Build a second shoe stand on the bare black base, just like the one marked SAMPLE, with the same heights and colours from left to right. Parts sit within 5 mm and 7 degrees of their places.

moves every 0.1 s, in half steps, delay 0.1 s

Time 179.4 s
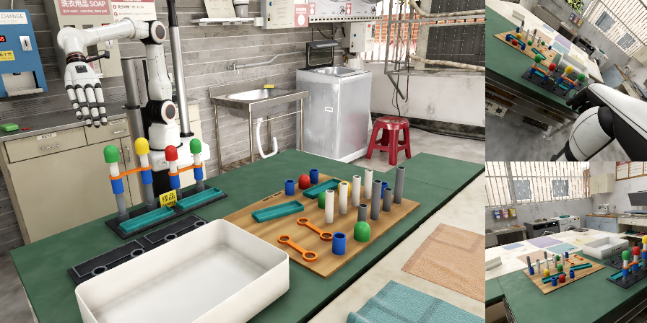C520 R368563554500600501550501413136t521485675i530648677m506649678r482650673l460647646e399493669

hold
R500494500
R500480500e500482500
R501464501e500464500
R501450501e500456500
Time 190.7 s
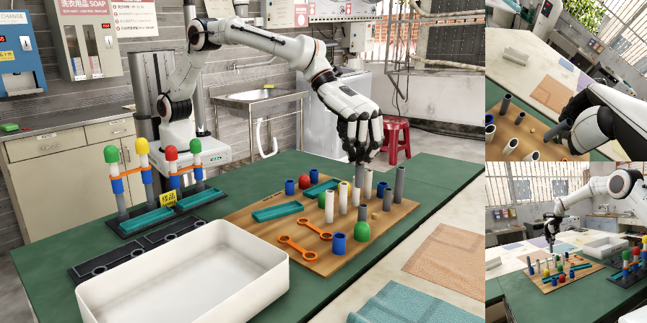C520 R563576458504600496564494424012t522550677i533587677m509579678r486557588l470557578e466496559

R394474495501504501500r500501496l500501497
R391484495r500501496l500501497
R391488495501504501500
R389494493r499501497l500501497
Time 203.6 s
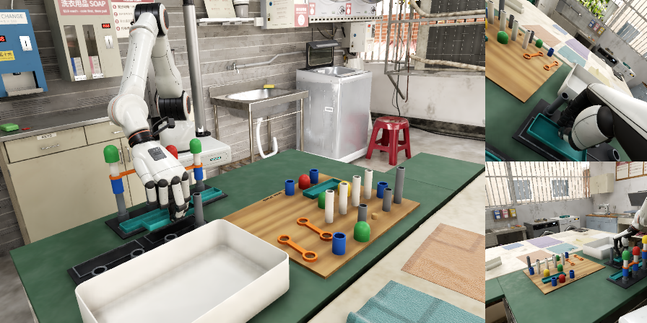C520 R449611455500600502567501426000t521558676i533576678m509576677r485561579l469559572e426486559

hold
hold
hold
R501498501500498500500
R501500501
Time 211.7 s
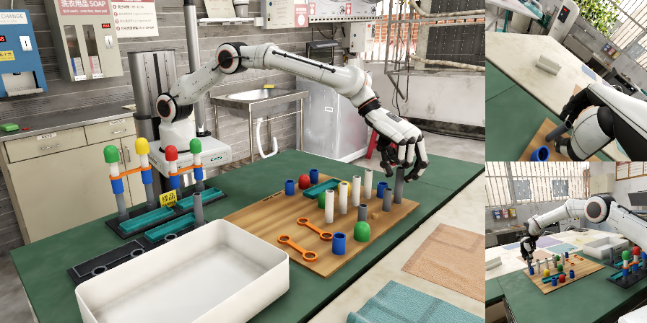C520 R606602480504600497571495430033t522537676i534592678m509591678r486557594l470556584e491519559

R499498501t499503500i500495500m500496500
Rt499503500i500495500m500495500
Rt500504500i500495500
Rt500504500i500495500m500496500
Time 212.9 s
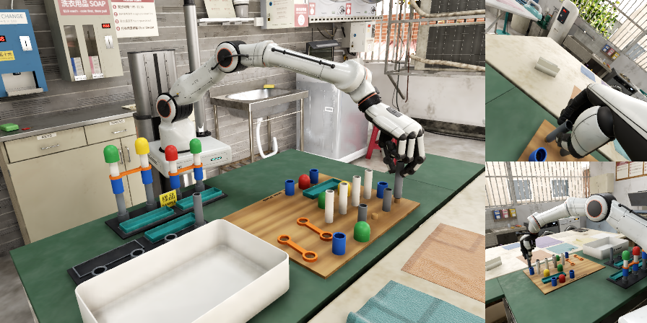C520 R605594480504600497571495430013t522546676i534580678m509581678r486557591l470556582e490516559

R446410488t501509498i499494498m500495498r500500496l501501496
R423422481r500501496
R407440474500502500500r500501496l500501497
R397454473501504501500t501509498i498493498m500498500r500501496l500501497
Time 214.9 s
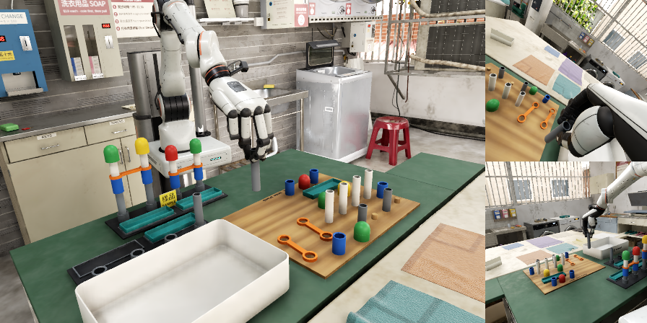C520 R496571452505600496560494421012t521547676i534581679m509579677r485560580l469560573e437480573

R390500472500504503500
R390502472500504503500
R391506473501504501500
R393514472501504501500
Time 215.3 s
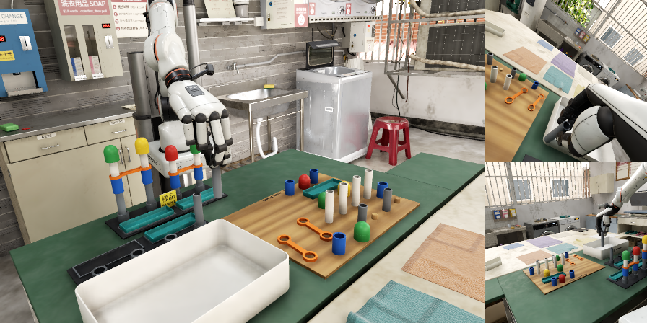C520 R472572446505600496558494419012t521547676i534581679m509579677r485560580l469560573e432480571

R397528473501504501500
R403542476500504503500t502509498i498492497r500501499
R421554482
R441564487
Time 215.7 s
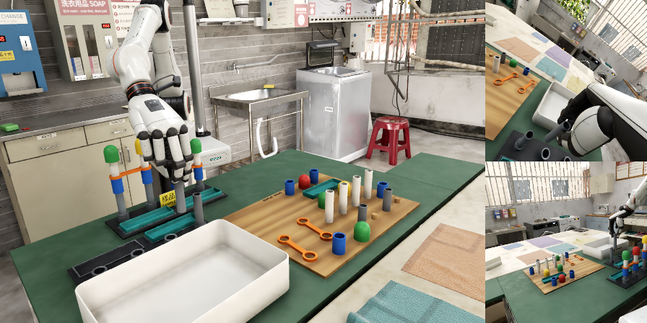C520 R452580441505600497557495418012t521547676i534581678m509579677r486561579l469560572e427483565

R466560493
R487546499
R497524500499502501500
hold
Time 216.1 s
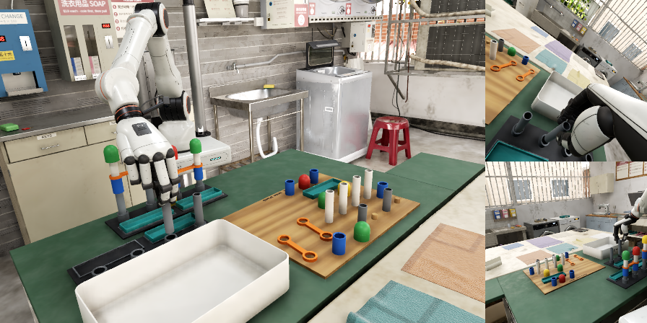C520 R447591440504600497556495417012t521547676i534581678m509579677r486561579l469560572e426485561

hold
hold
hold
R500498503
R503498506
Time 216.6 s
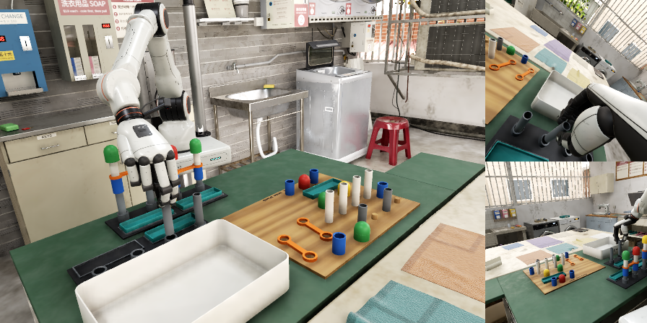C520 R447591440504600496556495417012t521547676i534581678m509579677r486561579l469560572e426485561

hold
hold
hold
R499504499503500500500
R498512496506500500500
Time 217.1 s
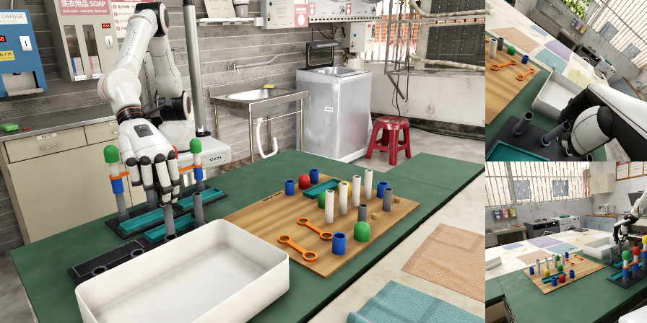C520 R448591440504600497556495417012t521547676i534581678m509579677r486561579l469560572e426485561

R497516497504500501500
R499514499
R500516503
R500522503
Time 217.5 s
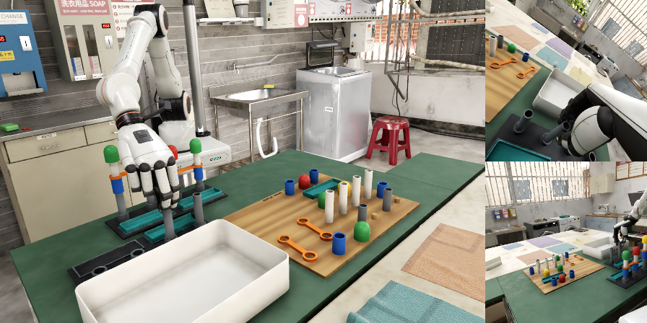C520 R447595439503600499556498417012t521547676i534581678m509579677r486561579l469560572e426486558

R499526501
R499524501
R499514501
hold
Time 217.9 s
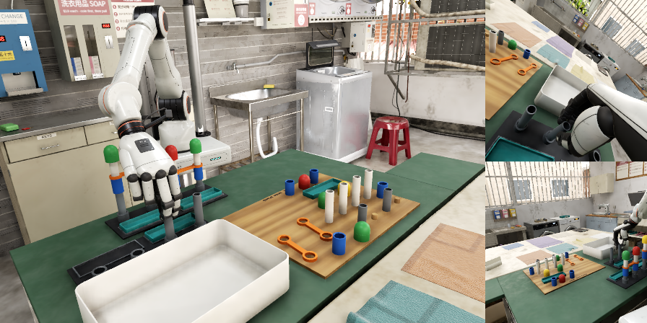C520 R447600439503600499556497417011t521547676i534581678m509578677r486561579l469560572e426487556

Rt503510498m500499500
hold
Rt502507498i499494498m500499500
R500502503t500502499i500498499m500500499
R500500503t500499500i500501500
Rt500499500m500501500
R500492503t500498500i499502500m500502500
R500466503t500498500i500502500m500503501
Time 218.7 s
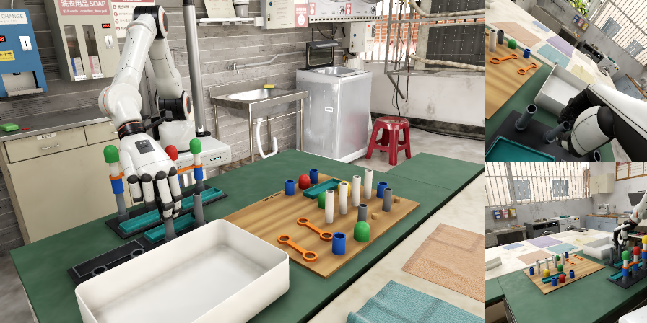C520 R447600439503600499556497417015t521545677i534583678m509579677r486561579l469560572e426487556

R506440503t500495500i500507500m500509501r500499502l500499502
R531434499t500490500i500512500m500514501r500496504l500500504
R562450495t500486500i500516500m500517500r500498508l500498505
R589476489500500500500t500487500i500514500m500516500r500499506l502497508
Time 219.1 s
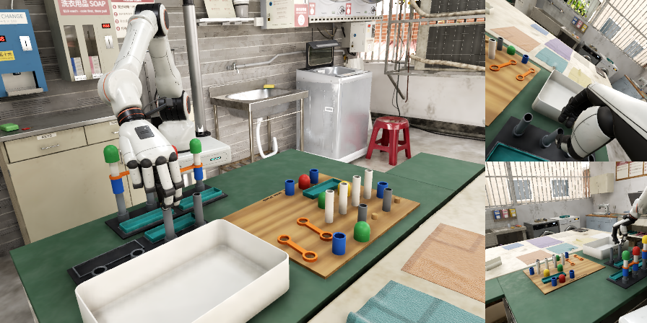C520 R452589439503600499556497417034t521537677i534593678m509592678r486558583l468559575e428485560

R604498487t500494500i500509500r500500504l502497505
R610512487r500500503l501498504
R606514488m500501500r500500503l500500503
R606514488496500499500r500500503l500500503
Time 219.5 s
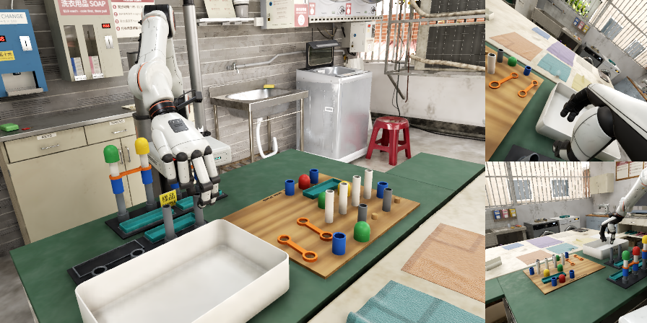C520 R474589435503600500556498417055t521528677i534605678m509605678r486557589l470555582e436488555

R608516488r500500503
R607516487497502497500r500500503
R608516485497502497500
R608516488
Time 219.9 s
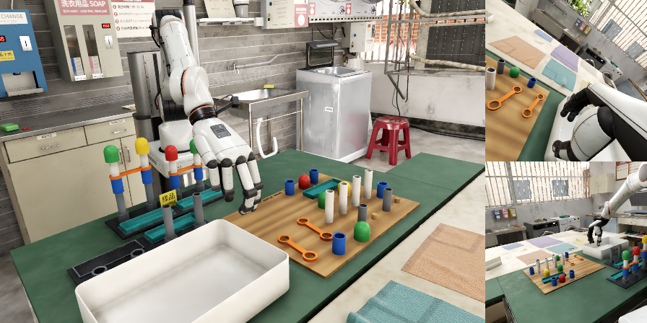C520 R497593432503600499555497416055t521528677i534605678m509605678r486557593l469556585e445494550

R608514488496500499500
R607514487
R607516487
R607518487
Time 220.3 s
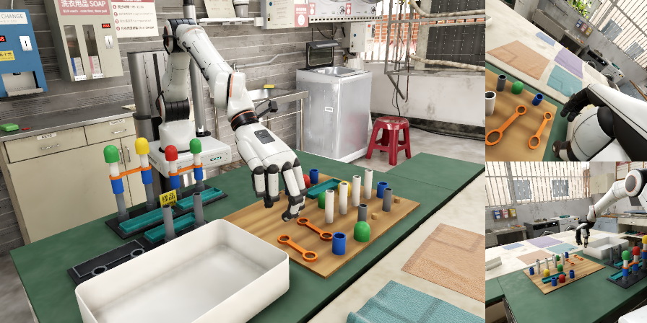C520 R521596428502600498555497416055t521528677i534605678m509605678r486557594l469556585e456503543

R604520487
R594526489496502499500
R579532491
R553532492
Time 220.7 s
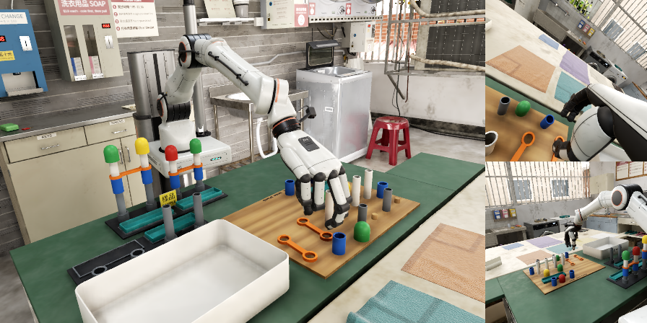C520 R542602425502600497554497416055t521528677i534605678m509605678r486557594l469556585e467515538

R529532494
R510520498
hold
hold
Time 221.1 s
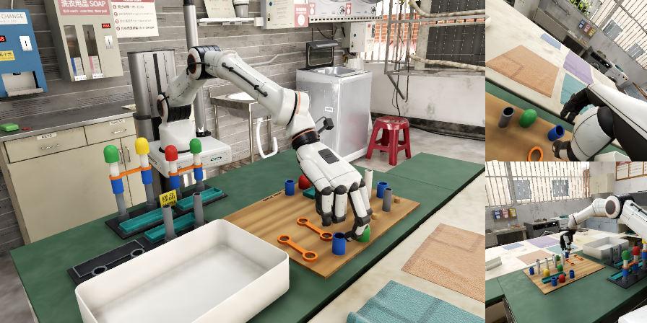C520 R548608424502600496554496416055t521528677i534605678m509605678r486557594l469556585e470520537

hold
hold
hold
R496498499
hold
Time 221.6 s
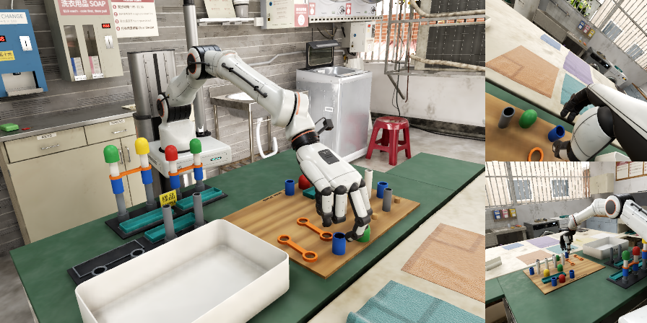C520 R548607424503600496554495416055t521528677i534605678m509605678r486557594l469556585e470519537

hold
hold
R497516503t500506500i500493500m500494500
R497532503t500512500i500488500m500489500
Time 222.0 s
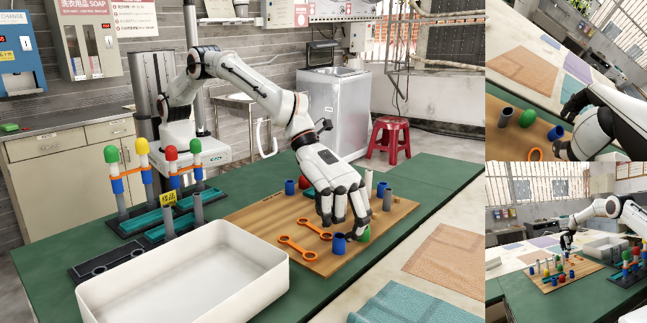C520 R548608424503600496554495416055t521528677i534604678m509604678r486557594l469556585e470520536

R499538501t500512500i500487500m500488500
R500526500t500511500i500493500m500488500
R499514501t500503500i500494500m500495500
Rt500503500m500496500
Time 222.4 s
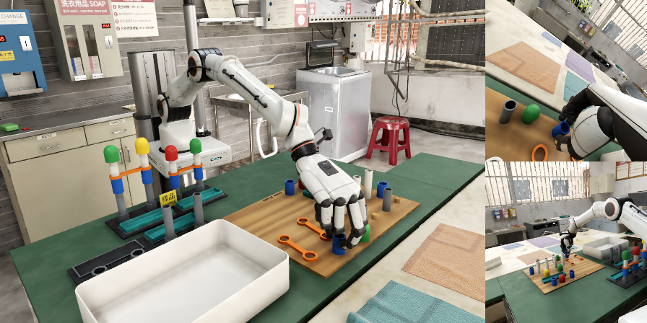C520 R548615424502600496554495416026t521543677i534591678m509589678r486557594l469556585e470522535

Rt501504499i499497499m500498499
Rt501511497i499495498m500494498r500500496l501500496
Rt501514496i499494498m500493497
Rr500500496l501501496
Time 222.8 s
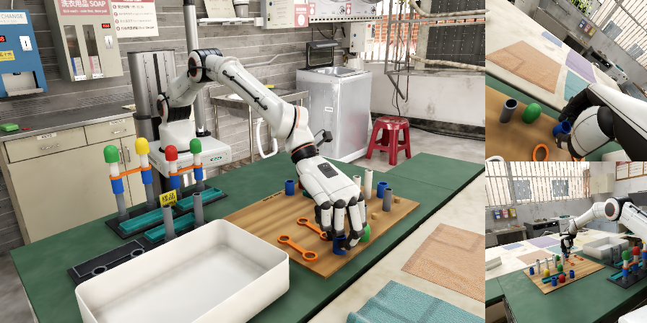C520 R548615424503600496554495416022t521544676i534588678m509588678r486557591l470556582e470522535

Rt501513496i499492498m499492497r500500496l501501496
R496494502t501512497i499493498r500500496
R487474505r500501496l500501497
R476452508m500494498r500501496l500501497
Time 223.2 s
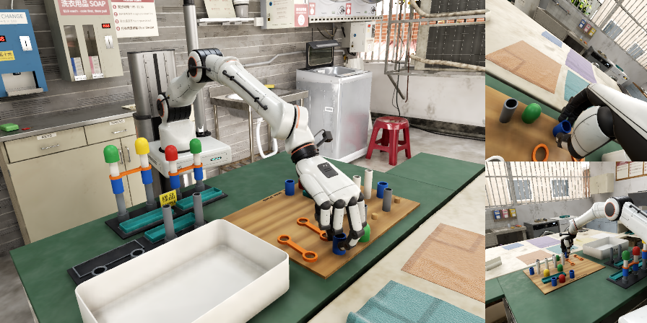C520 R548615424502600496554495416021t521545676i534587678m508587678r486557586l470557578e470520536

R451440518r500501496l500501497
R425442529r500501496l500501497
R408448532501498499500l500501497
R407456534r499502498l500501498
